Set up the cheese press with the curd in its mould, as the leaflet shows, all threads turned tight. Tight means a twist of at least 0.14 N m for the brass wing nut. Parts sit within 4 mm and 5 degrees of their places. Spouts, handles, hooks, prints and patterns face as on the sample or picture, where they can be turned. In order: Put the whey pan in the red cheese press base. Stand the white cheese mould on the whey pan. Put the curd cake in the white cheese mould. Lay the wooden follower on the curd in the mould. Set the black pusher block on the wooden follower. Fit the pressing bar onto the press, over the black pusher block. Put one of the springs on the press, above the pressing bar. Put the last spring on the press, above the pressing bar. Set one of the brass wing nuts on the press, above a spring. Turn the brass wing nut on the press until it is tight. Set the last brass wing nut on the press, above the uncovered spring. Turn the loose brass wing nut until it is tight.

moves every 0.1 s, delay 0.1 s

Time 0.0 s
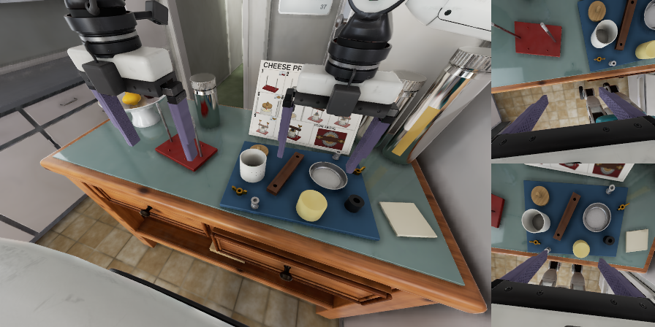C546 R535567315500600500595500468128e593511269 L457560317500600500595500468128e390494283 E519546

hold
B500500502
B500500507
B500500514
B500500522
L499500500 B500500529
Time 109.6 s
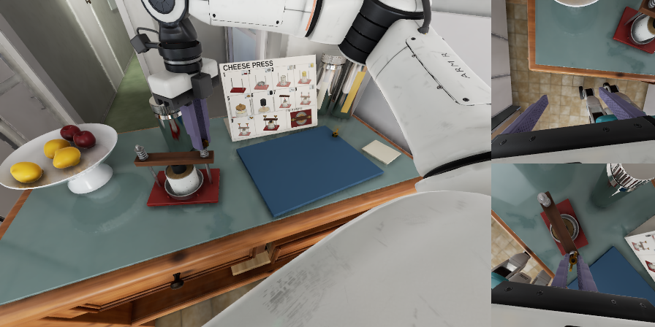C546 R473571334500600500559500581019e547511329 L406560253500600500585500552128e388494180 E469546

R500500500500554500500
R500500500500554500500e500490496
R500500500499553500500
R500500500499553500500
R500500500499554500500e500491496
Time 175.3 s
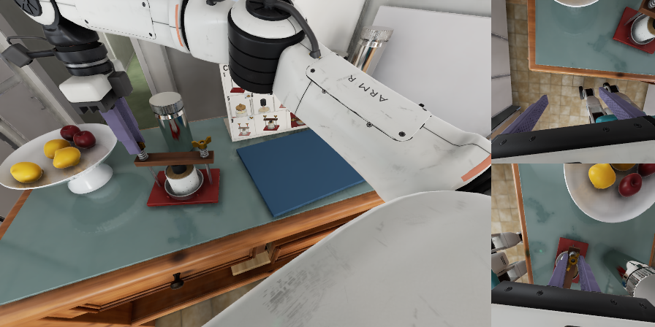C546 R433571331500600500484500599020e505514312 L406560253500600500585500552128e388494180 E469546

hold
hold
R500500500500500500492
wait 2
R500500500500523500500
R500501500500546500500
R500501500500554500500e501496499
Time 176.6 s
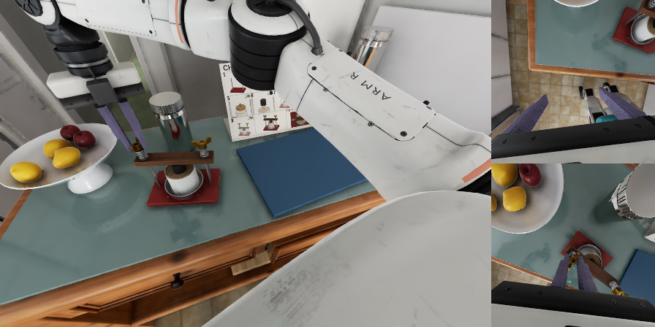C546 R433571331500600500589500545019e505513312 L406560253500600500585500552128e388494180 E469546

R500501500500555500500
R500501500500554500500
R500501499500554500500
R499501499500554500500e499495497
R499501499500554500500
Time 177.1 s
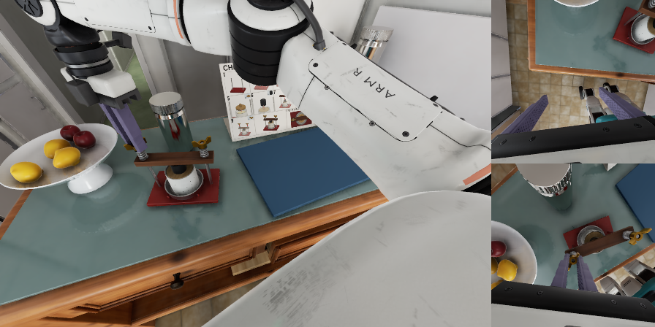C546 R433571331500600500585500447019e506511312 L406560253500600500585500552128e388494180 E469546

R499501500500555500500
R499501500500555500500
R499501500500551500537e500495497
R499500500500531500500
R499500500500511500500
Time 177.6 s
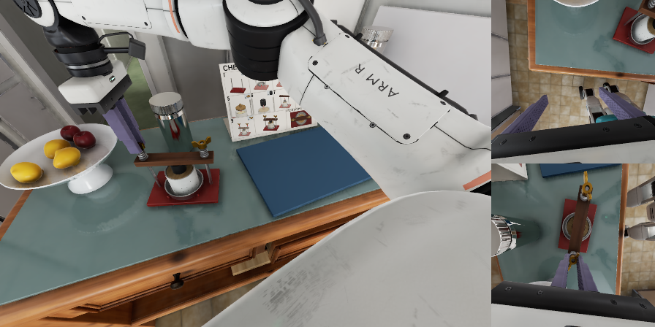C546 R433572331500600500510500400019e505509310 L406560253500600500586500552128e387494180 E469546

R500500500
hold
hold
R500500500500496500500
R500500500500477500500
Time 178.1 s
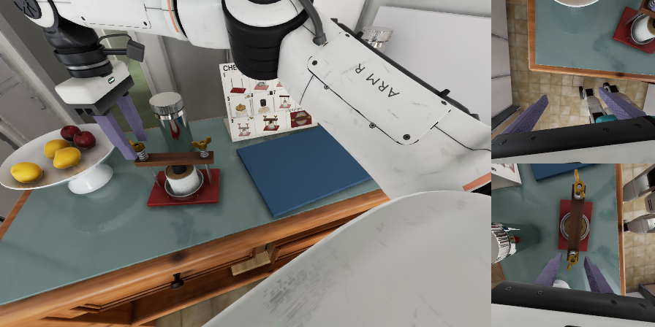C546 R433572331500600500501500400056e505509310 L406560253500600500585500552128e388494180 E469546

R500500500500456500500
R500500501500447500500
R500500501500446500500e501503501
R501500500500446500500
R500500500500445500500
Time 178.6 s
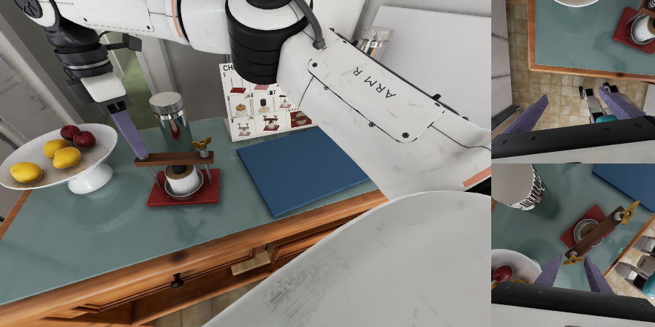C546 R433572331500600500576500435056e506511311 L406560253500600500585500552128e388494180 E469546

R500500500500445500500e499501500
R500500500500446500500
R500500499500446500500
R500501500500445500500
R500500500501445500500
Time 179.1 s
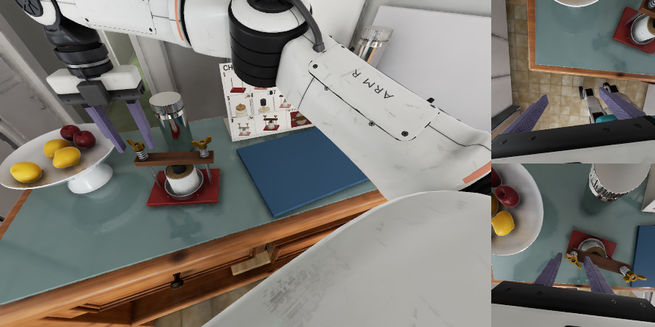C546 R433572331500600500595501532056e506512312 L406560253500600500585500552128e388494180 E469546

R500500500501446500500e499501501
R500500500500446499500
R500500500500445500500
R500501500500445500500e500501501
R500500501501446500500
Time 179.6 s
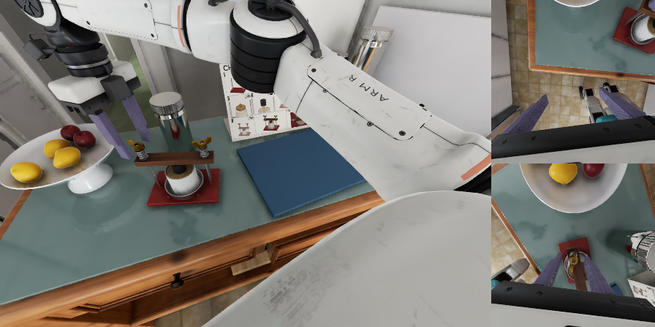C546 R433572331500600500521500598056e506515313 L406560253500600500585500552128e388494180 E469546

R500499499500446500500
R500500499500445500500
R500500501500445500500e500500499
R500500501501446500500
R499500500501446500500
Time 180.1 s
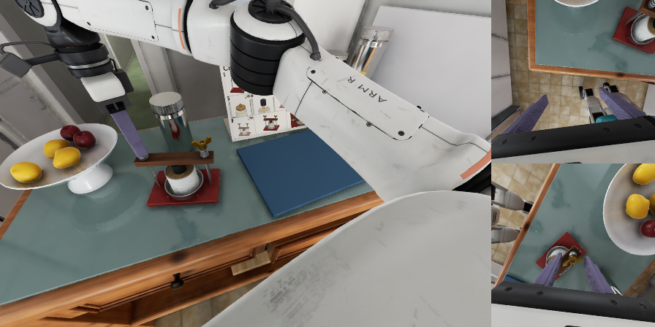C546 R433572331500600500427500568056e506515313 L406560253500600500585500552128e388494180 E469546

R500501500500445500500
R500500500500445500500e500502501
R500500500500446500500
R500500500500446500500
R500500500500445500460e500500500
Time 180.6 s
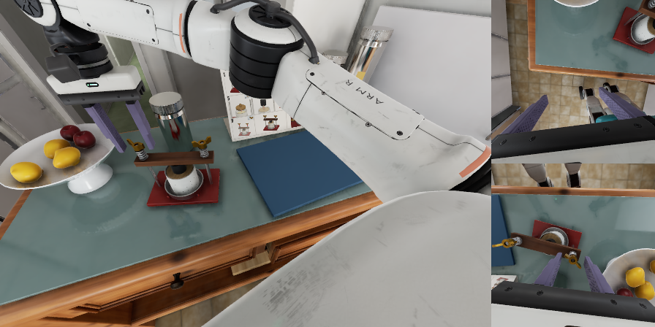C546 R433572331500600500404500472056e505517314 L406560253500600500585500552128e388494180 E469546

R500500500500445500460
R500500500500449500460
R500500500500469500500
R500500500500489500476
hold
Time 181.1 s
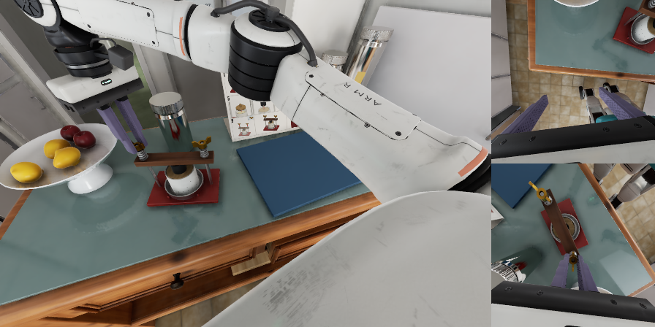C546 R433572331500600500453500412020e505518314 L406560253500600500585500552128e388494180 E469546

hold
R500500500500501500492
hold
hold
hold
R500500500500522500500
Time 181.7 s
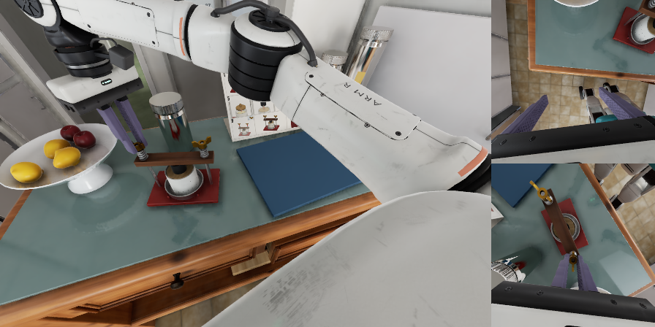C546 R433572331500600500453500412019e505518314 L406560253500600500585500552128e388494180 E469546

R500500500500544500500e500496499
R500500500500551500500
R500500500500552500500
R500500500500553500500
R500500500500550500500e501495499
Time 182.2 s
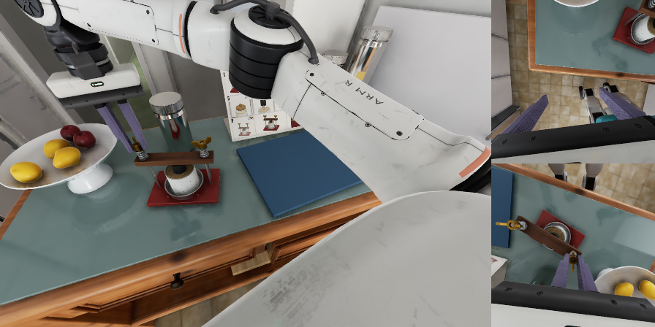C546 R433572331500600500407500464019e505517314 L406560253500600500585500552128e388494180 E469546

R500500500500538500500
R500500500500525500500
R500500500500518500500
R500500500500517500500
R500500500500517500500
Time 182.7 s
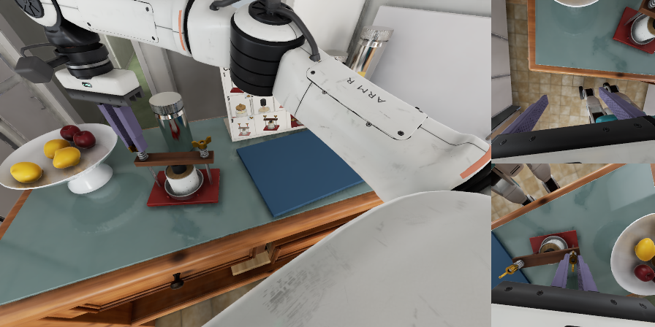C546 R433572331500600500404500528019e505516313 L406560253500600500585500552128e388494180 E469546

R500500500500520500500
R500500500500532500500
R500500500500545500500e501497499
R500500500500551500500
R500500500500552500500
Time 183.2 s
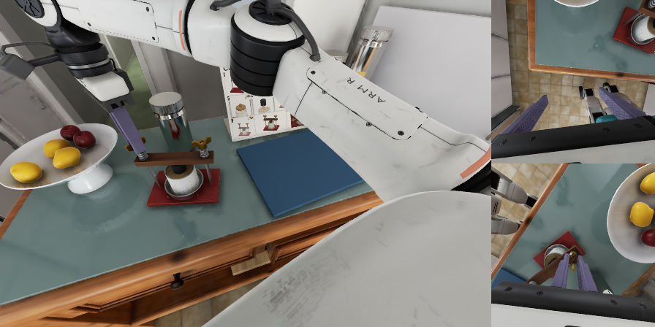C546 R433572331500600500433500574019e506515313 L406560253500600500585500552128e388494180 E469546

R500500500500552500500e501496499
R500500500500552500500
R500500500500553500500
R500500499500553500500
R500500499500552500500e500496499
